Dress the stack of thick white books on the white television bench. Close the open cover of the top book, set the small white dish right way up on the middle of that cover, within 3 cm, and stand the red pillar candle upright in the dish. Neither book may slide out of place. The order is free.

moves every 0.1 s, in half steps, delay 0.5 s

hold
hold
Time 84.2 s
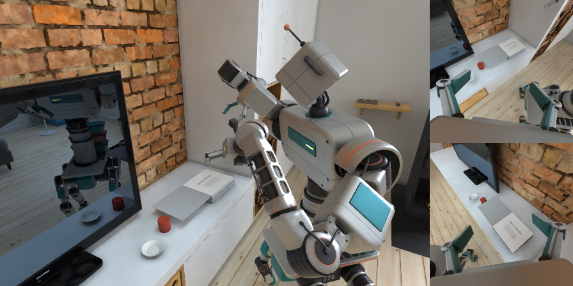C523 R521619625430566474455487588144e520545579 L511613467475567570597514522144e559624365

Re494508502
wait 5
R503502501
R506504501501500497500
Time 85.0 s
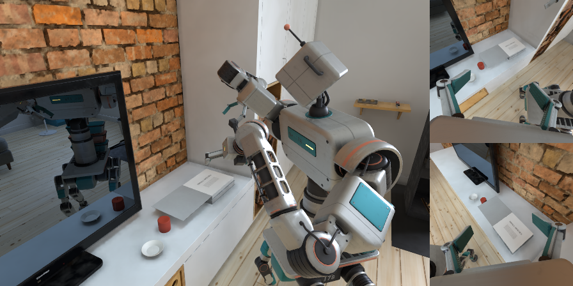C523 R521619625430566473455487588144e519546579 L511613467475567570597514522144e559624365

R513508501502498496500e492510506
R517512501503498493500e490514507
R524516501504496492500e489516509
R530518502505496489500e489516509
R537520502506496487500e491520516
R543522503504494485500e486524519
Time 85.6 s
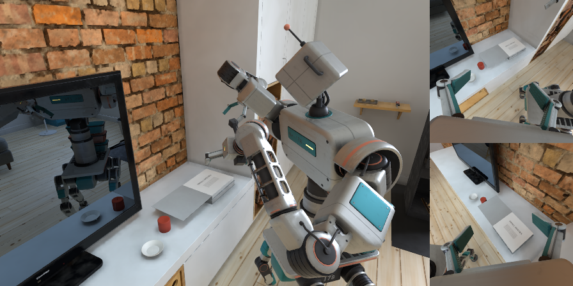C523 R521620625431567474455488588144e519546580 L511613467475567570597514522144e559624365

R550524503506492484500e487524520
R554524502507492481500e486526519
R559522502508490480500e483534521
R563520501510488479500e482540524
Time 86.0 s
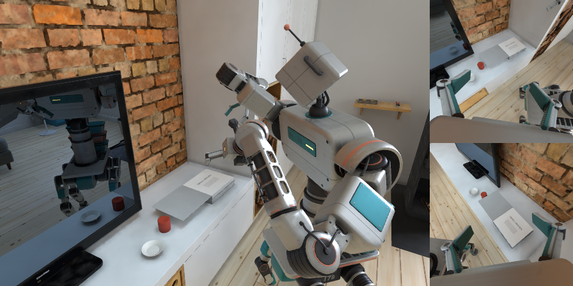C523 R526623625435571474452488587144e517549581 L511613467475567570597514522144e559624365

R565516505513486480500e480540520
R564512506514482478500e483538518
R562506507516478480500e482538517
R558502512518476481500e483538514
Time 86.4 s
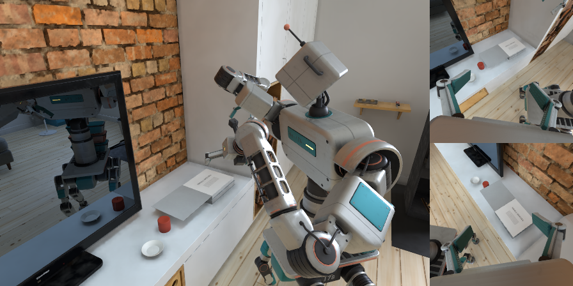C523 R535627626443578474447489584144e515553584 L511613467475567570597514522144e559624365

R553498518523472480500e479540504
R545492521526468481500e480540499
R540484524528464481500e482540498
R536480529528460481500e481542496
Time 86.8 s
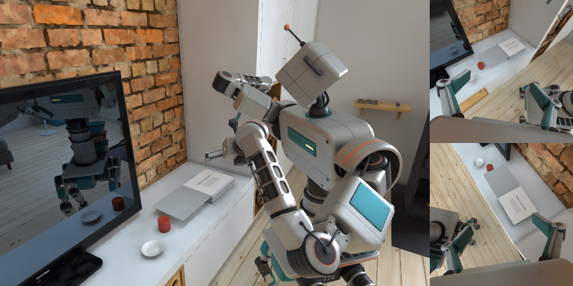C523 R546629627456587476438490578144e511559588 L511613467475567570597514522144e559624365

R529476533530456480500e480542492
R522470536532450479500e481540486
R518466538533446478500e479544483
R514460539534444475500e480546480
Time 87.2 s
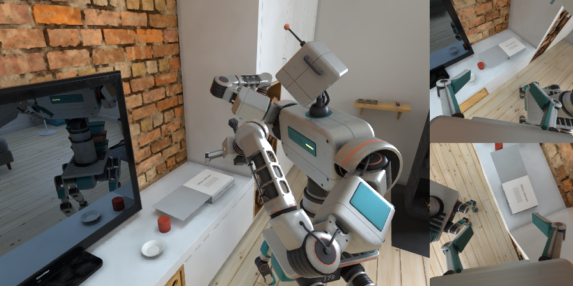C523 R555629630470594483424487564144e508566590 L511613467475567570597514522144e559624365

R511456538532440472500e480548480
R508450538532438469500e481550479
R504446536530436466500e484550479
R500444536528434462500e484554479
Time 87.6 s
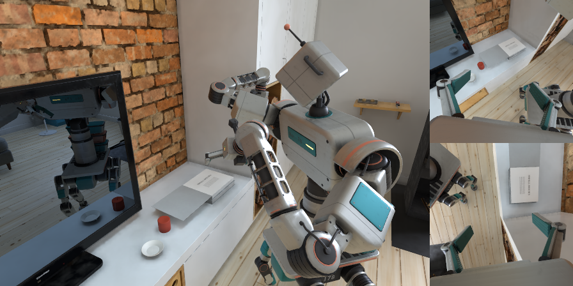C523 R560624636485599495408488538144e505573588 L511613467475567570597514522144e559624365

R493440533526432456500e485560481
R487436530524430453500e487562480
R482430527522428450500e488564482
R477428523518430445500e492562484
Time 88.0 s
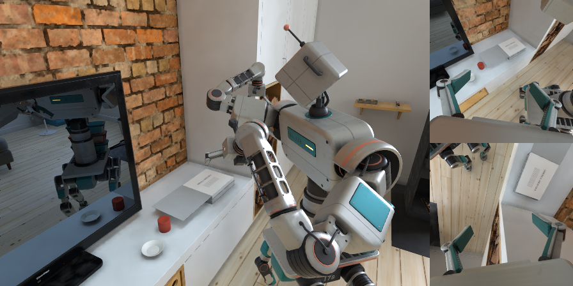C523 R562616642501599512400501500144e502581585 L511613467475567570597514522144e558624365

R470426520515432442500e492564488
R459426518510434438500e497562495
R455426515506438436500e501560504
R451426513501442437500e503556515
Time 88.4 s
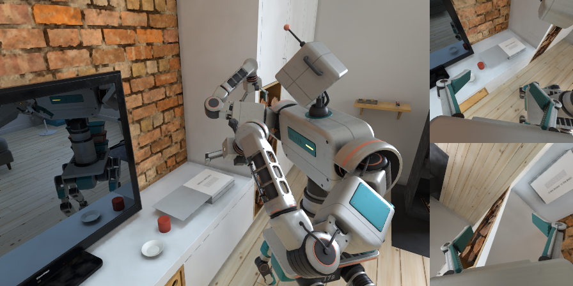C523 R561605648517593532413529461144e499591581 L511613467475567570597514522144e559624365

R445430510497450437500e505550526
R436432509493456435500e509544535
R428432512490460435500e511540546
R414422519496460436500e517536561
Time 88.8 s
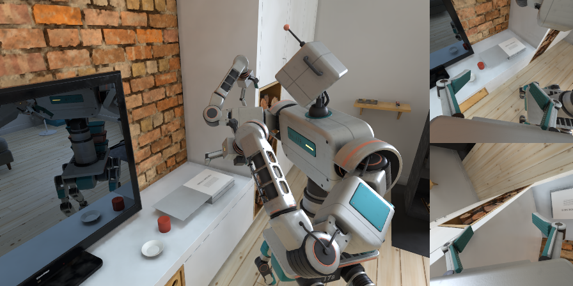C523 R555591652532581550452559435144e497602579 L511613467475567570597514522144e559624365

R395408529516460451500e521526575
R385392536539462476500
R391384534556464501500
R406380524562466510500e530496578
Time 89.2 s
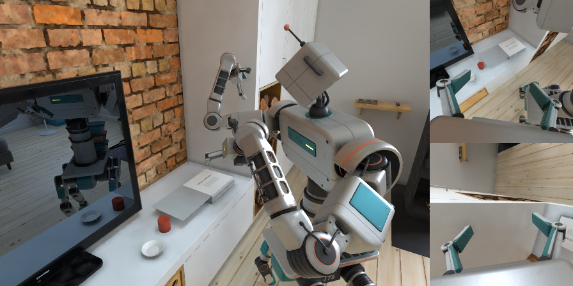C523 R545579653544567560500567426144e498611582 L511613467475567570597514522144e559624365

R417382512564468503500e536502579
R420384495566472487500e542510585
R420386481570478468500e553518594
R427392467574492446500e565526601
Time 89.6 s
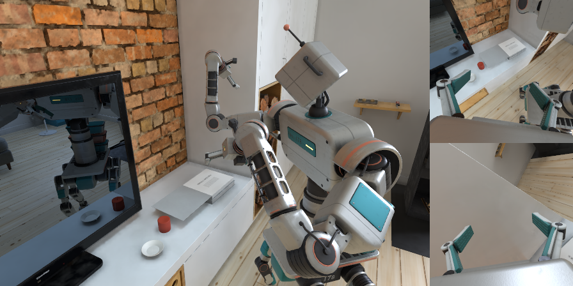C523 R527562658545546577534571438144e501615594 L511613467475567570597514522144e559624365

R448402455574512431500e571534597
R471414442573534425500e573538584
R482424426568550426500e568536570
R477432407569560427500e565532562
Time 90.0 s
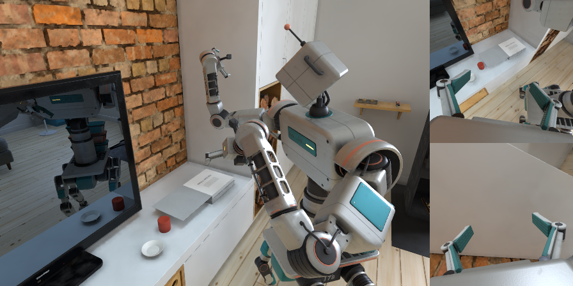C523 R512541660530512595544586475144e507615608 L511613467475567570597514522144e559624365

R459442388571562429500e564526556
R431458375573562430500e565522555
R407478363574560431500e563512552
R383506359576560430500e565506551
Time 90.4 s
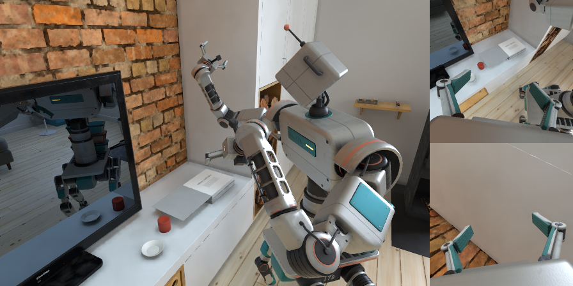C523 R503525652533459585576565502144e518620623 L511613467475567570597514522144e559624365

R362534357579560431500e564498549
R354564359581562434500e564494546
R368578369584570446500e555488540
R414562392579572471500e540488528
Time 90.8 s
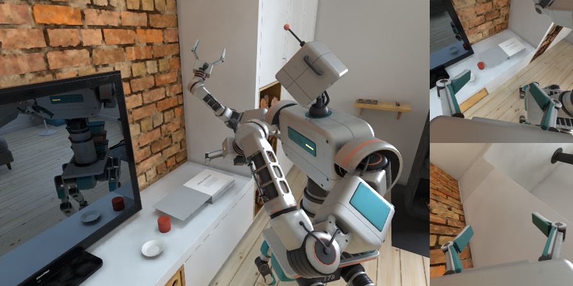C523 R495515632531416546595528488144e528625633 L511613467475567570597514522144e559624365

R471526423568568501500e523490516
R517490453554558524500e506494506
R537474468545552535500e497498499
R534474480542550537500e492500496
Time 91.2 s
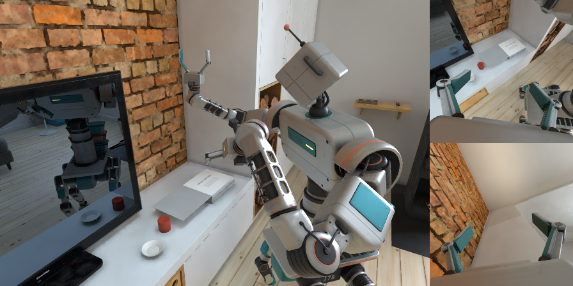C523 R471522607499400495591502458144e538627640 L511613467475567570597514522144e559624365

R526480485538552535500e491502494
R516482494535554534500e490504492
R506488501531554532500e489504491
R494492509530556531500e486504490
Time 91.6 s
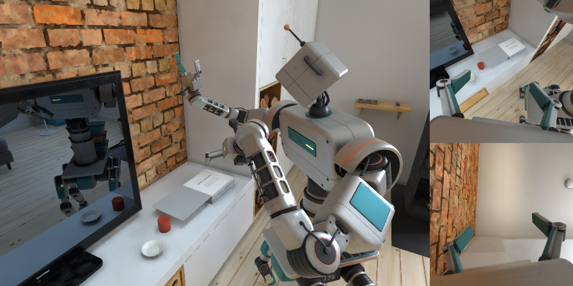C523 R466526594491409460566525429144e543626643 L511613467475567570597514522144e559624365

R487492516529558529500e486504490
R481490525527560526500e486504490
R473492532525560524500e486504490
R469492537523560523500e490502492
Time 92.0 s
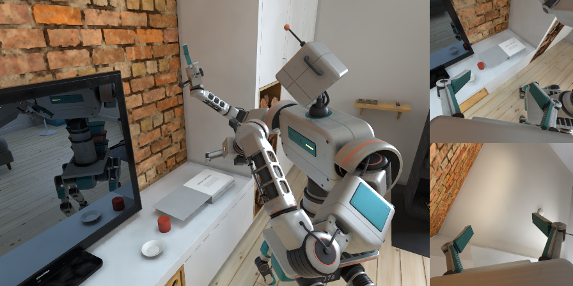C523 R470523592494419442532553422144e541626642 L512613467475567570597514522144e559624365

R472494538525560524500e492498496
R480496528533562524500e499492503
R498500508545562528500e512482514
R517508479564562535500e528466527
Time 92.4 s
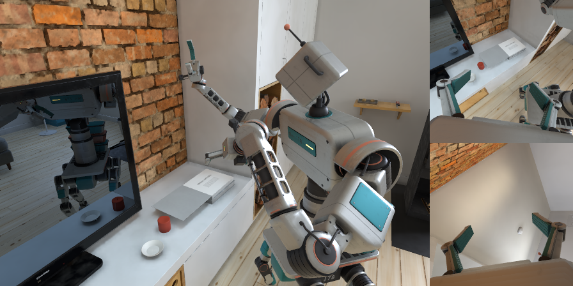C523 R467521595484428433494569428144e539627640 L511613467475567570597514522144e559624365

R533522449583560538500e545446542
R542542429601558541500e559430549
R540562426613554540500e566420549
R533574437616550538500e570414545
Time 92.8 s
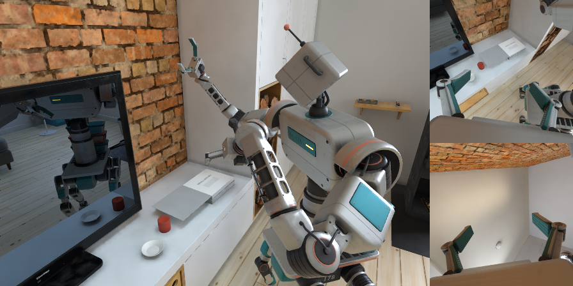C523 R463520601469436429459576449144e537627639 L511613467475567570597514522144e559624365

R527582458617546535500e574412540
R518582481615544532500e577410533
R513580501613540529500
R506574520611536527500
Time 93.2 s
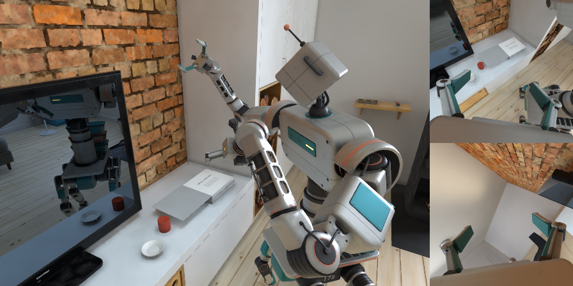C523 R469525592453467418432573510144e544620645 L511613467475567570597514522144e559624365

R502502506501500502500
hold
R502502503501500502500
L502500503
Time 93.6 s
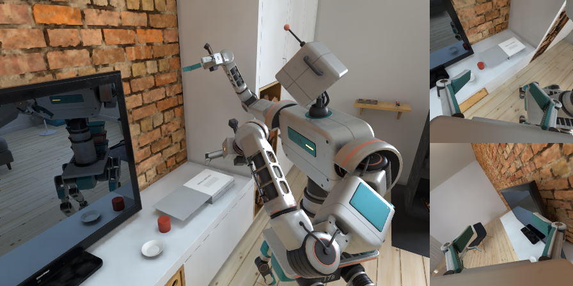C523 R473538584433508426431531566144e556605652 L511613466475567570597513522144e559624365

hold
R502500506
Re491508497
Re484512494
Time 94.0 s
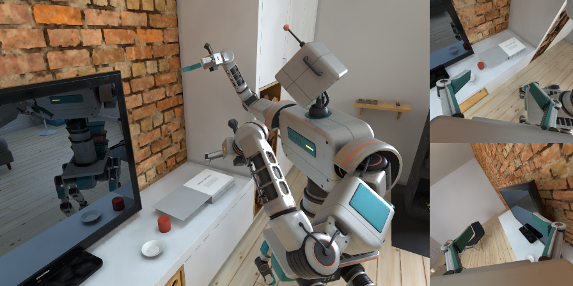C523 R472538584434508426431532565144e556604653 L511613466475567570597513522144e559624365

R499500503e477514491
hold
hold
hold
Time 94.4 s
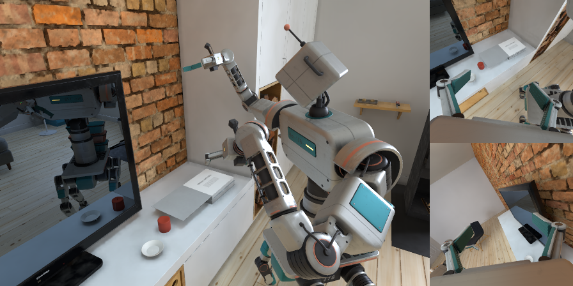C523 R473538584433508426431531566144e556605653 L511613466475567570597513522144e559624365

hold
R493502490 L500500500
R484504479497498499500
R469508461493496500500
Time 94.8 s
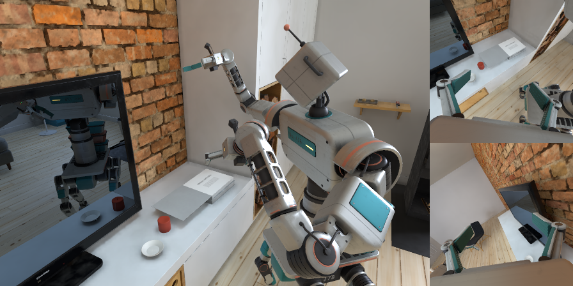C523 R473538584433508426431531565144e553606652 L511613467475567570597514522144e559624365

R455512443491494501500
R440516424488492501500
R431516411487492502500
R427518404486492500500
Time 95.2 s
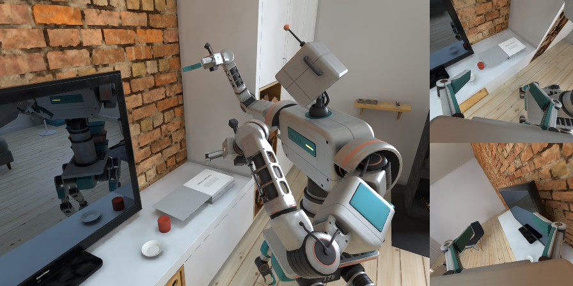C523 R472538584433508426431531565144e553606652 L511613467475567570597514522144e559624365

R426520403486492500500
R426520403484492501500
R426520403484492501500
R427520404484492501500
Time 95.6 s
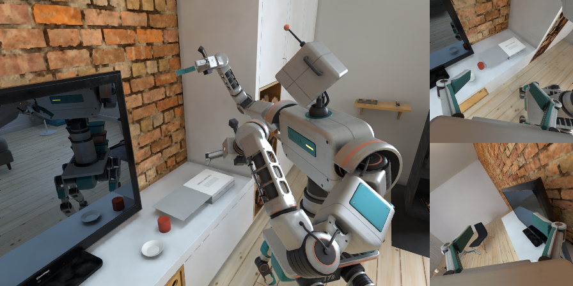C523 R464540574436504423429535561144e548607649 L511613467475567570597514522144e559624365

R425520406486492500500e428538421
R425520406486492500500
R425520406486492500500
R425522406484492501500
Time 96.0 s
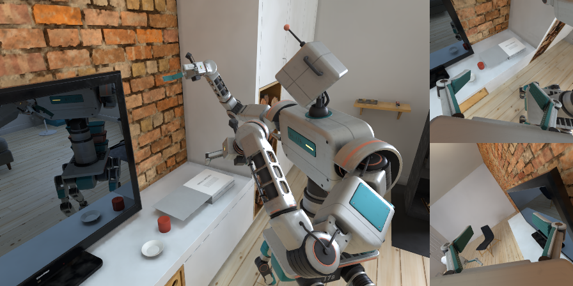C523 R451544556441497420426540554144e532613639 L511613467475567570597514522144e558624365

R428520406484492501500
R432520413487494502500
R440516424488496501500
R456512445491498501500
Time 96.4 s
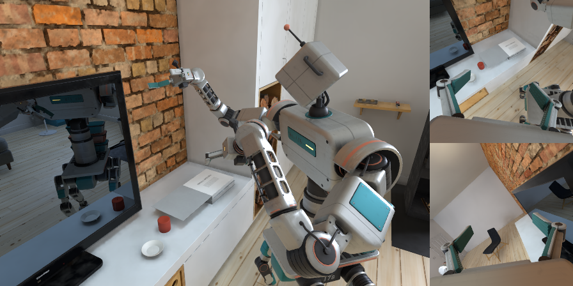C523 R437547539445490417423544546144e519619625 L511613467475567570597514522144e559624365

R471508464493498500500
R485504481
hold
hold
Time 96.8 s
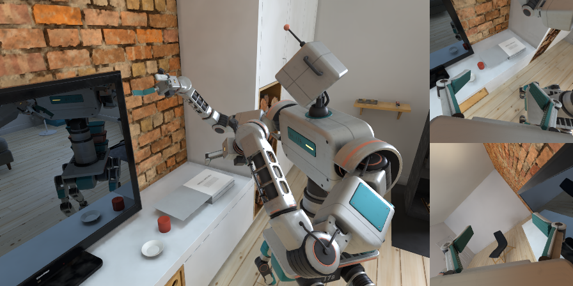C523 R425551523450483415420547537144e509623609 L511613467475567570597514522144e559624365

hold
hold
hold
R499500503
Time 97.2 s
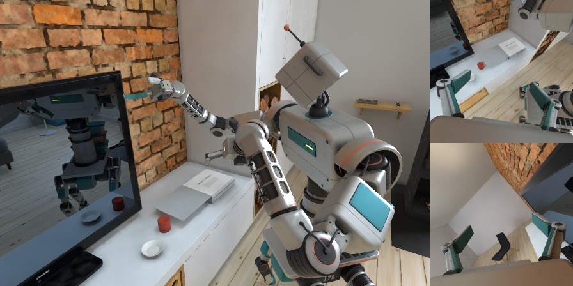C523 R420552516451479415420549534144e505625600 L511613467475567570597514522144e559624365

hold
hold
hold
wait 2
R501502497499500503500
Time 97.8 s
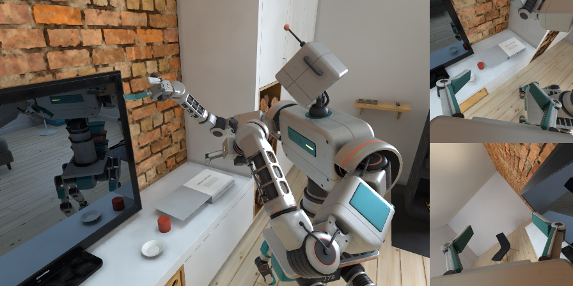C523 R420552516451479415420549535144e505625600 L511613467475567570597514522144e559624365

R501506494500500507500
R501512490498502511500e502520496
R501516487497504517500e505526497
R501520483495506518500e508532497
R501524483493506522500e509536496
R502528484492508524500e513544494
R500536486491512525500e516550494
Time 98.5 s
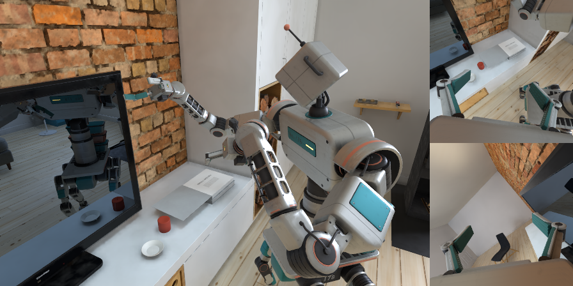C523 R420553516451478415419547535144e505625600 L511613467475567570597514522144e559624365

R498542489491518525500e520556494
R498550494489522527500e524560493
R496556501488526525500e529566493
R496566508488532522500e532568493
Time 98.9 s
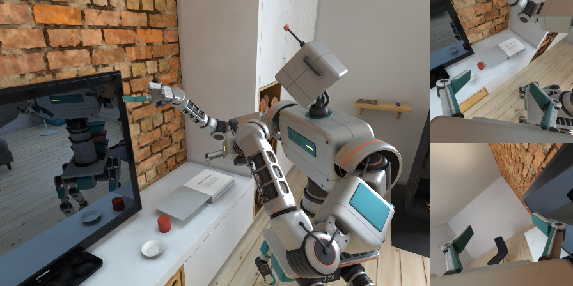C523 R420556514451471417415539536144e507630599 L511613467475567570597514522144e558624365

R491578516489538517500e536572493
R490588521492542513500e542574494
R490602528496548508500e548574492
R490618535499552503500e553574493
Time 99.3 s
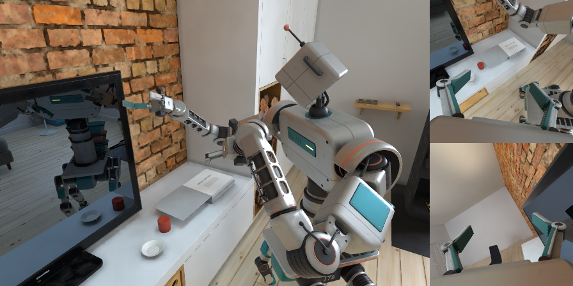C523 R420563512450459424414528542144e510639599 L511613467475567570597514522144e559624365

R490636543506556494500e559574495
R494650549510558486500e563572494
R501666552516560480500e567570496
R510678555523560473500e570566497
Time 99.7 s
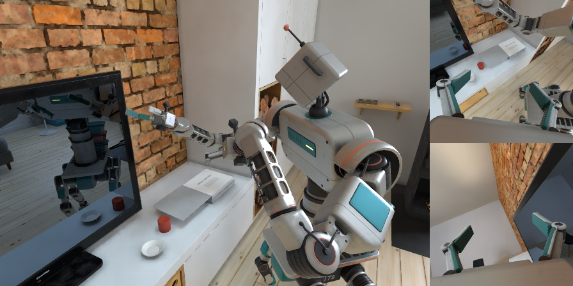C523 R418576514440449439422521559144e516651598 L511613467475567570597514522144e558625365

R522690555530556466500e574562499
R534698554536552460500e577556500
R548702554541548453500e577550500
R563702552546544450500e577546500
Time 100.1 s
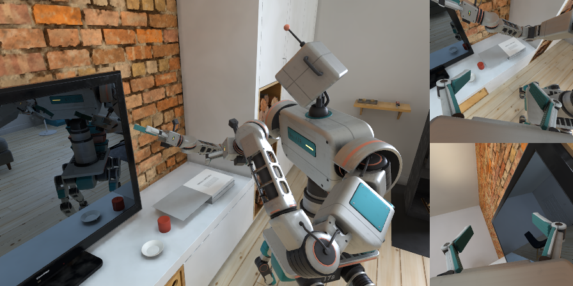C523 R417599521423451460446520581144e526664598 L511613467475567570597514522144e558624365

R576698550551536447500e577542500
R588690545553530446500
R596676544553522443500
R603662540552516444500
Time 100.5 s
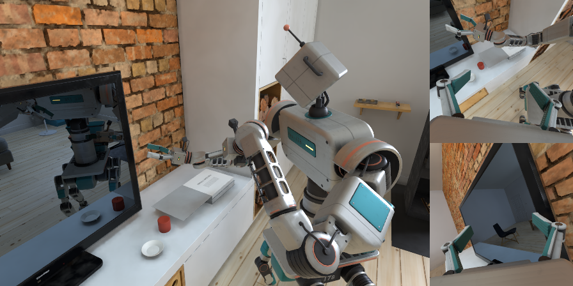C523 R420631531406472484480511597144e539675598 L511613467475567570597514522144e558624365

R606644537550512445500
R608628532547506447500
R603610528543502452500
R596594525538500456500
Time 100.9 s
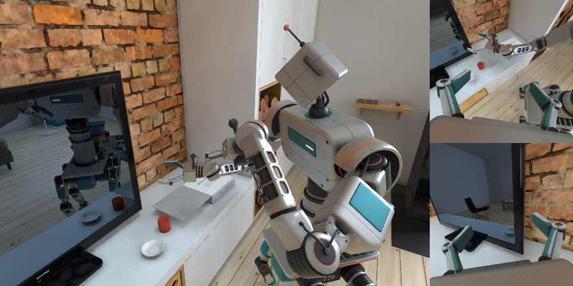C523 R433667540400504503502483599144e553682599 L511613467475567570597513522144e558625365

R586578522534498461500
R574562518528498467500e542512491
R560548515523496473500
R547536512517498479500
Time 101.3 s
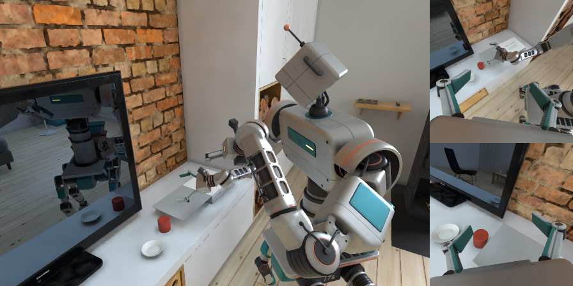C523 R451693547407533516499453588144e564686601 L511613467475567570597514522144e558624365

R532522508512498485500
R517512503
hold
hold
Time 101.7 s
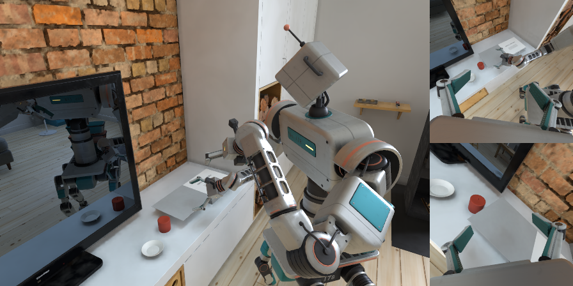C523 R468709551417550524484436576144e573688601 L511613467475567570597514522144e558624365

hold
hold
hold
R499500498
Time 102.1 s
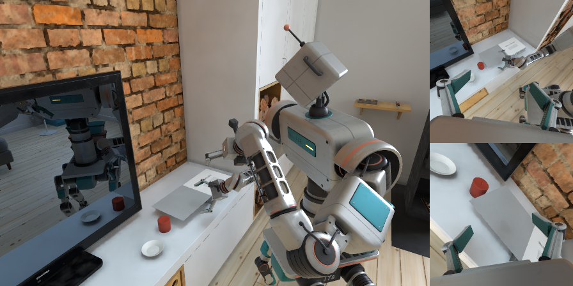C523 R474713552422556527476432570144e576689601 L511613467475567570597514522144e558624365

hold
hold
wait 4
R498508501500500500460
R494518502502500499460
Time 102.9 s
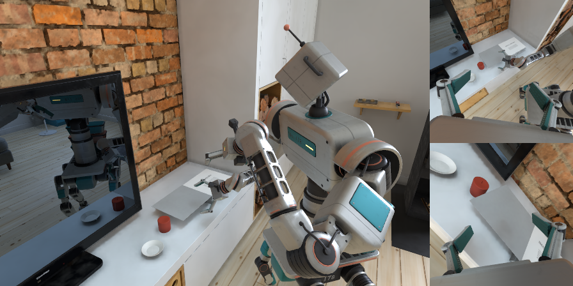C523 R474714552422556527476432570144e576689600 L511613467475567570597514522144e559624365

R484534506502500499460
R474548508500500500460
R462562511500500500460
R454566514498500501480
R452560518
R453548519497502499477
R465526516493506500500
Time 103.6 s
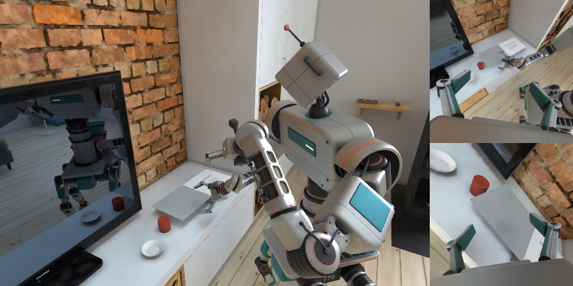C523 R473716553422556528476432569124e576689600 L511613467475567570597514522144e559624365

R477502513488512501483
R497476509482520502500
R509456511478528503492
R522446514476534504500
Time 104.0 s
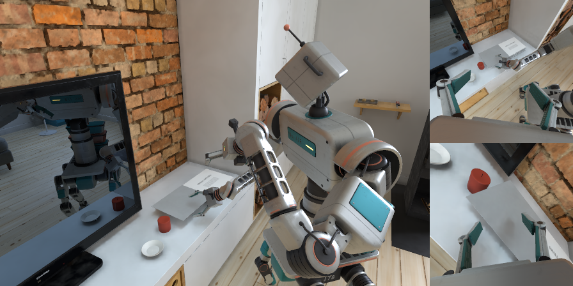C523 R466727555422556528477432569104e571687601 L511613467475567570597514522144e558624365

R528444517473536503491
R534444518474538505500
R533446521474538505493
R536450522476538507500
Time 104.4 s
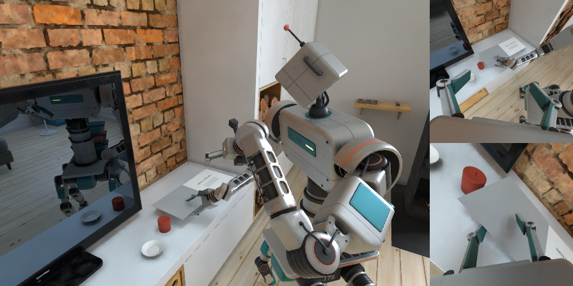C523 R461729557423557530482436575076e568688599 L511613467475567570597514522144e558624365

R537452526476538507494
R538458528476540507500
R537460531477540508495
R535466532478540507500
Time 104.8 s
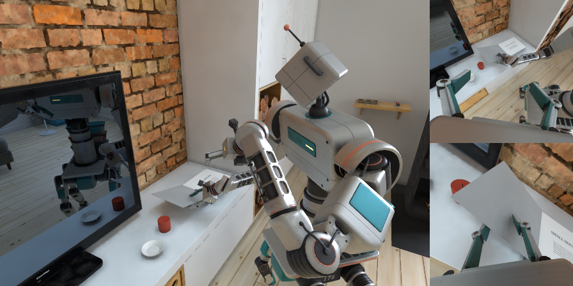C523 R465720560429561536500449586060e574691592 L511613467475567570597514522144e559624365

R537470533478540507496
R533472536478540510500
R533476536478540510497
R530480538479540512500
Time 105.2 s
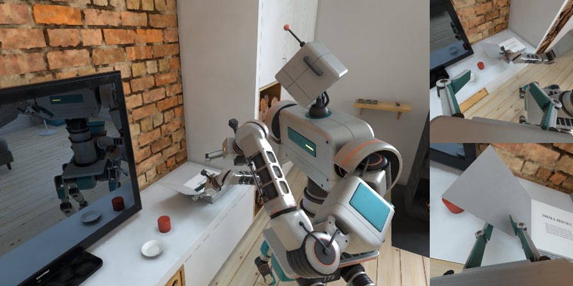C523 R472711564436565541522464591047e581694582 L511613467475567570597514522144e558624365

R529484541479540509496
R527484544479538512500
R528482549480538513500
R530480552479536516500
